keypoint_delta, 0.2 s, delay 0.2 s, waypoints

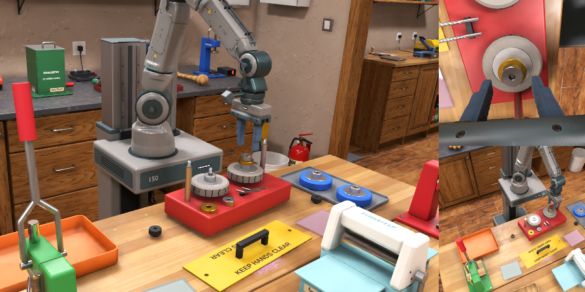R 109 425 1244, 0 100 -1, -67 1 74, 48. Base. Camera 599, 2 33 94, 100 -7 0

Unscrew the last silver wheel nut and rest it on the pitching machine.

R500510500496500497504500503 B500500500
